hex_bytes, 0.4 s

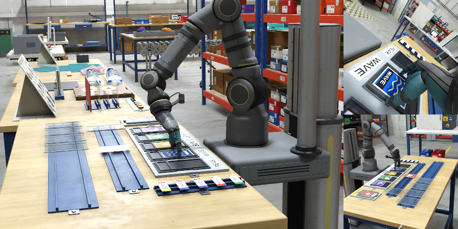R 4 405 1465, 15 99 3, 22 -1 -98, 46, tips 12 -1 104, 12 78 105, 5 37 60. Base. Camera 423, 0 20 98, 100 2 0

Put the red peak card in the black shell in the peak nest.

8077F77BA8008008005F67FF7FA80080081580080080081C800800800
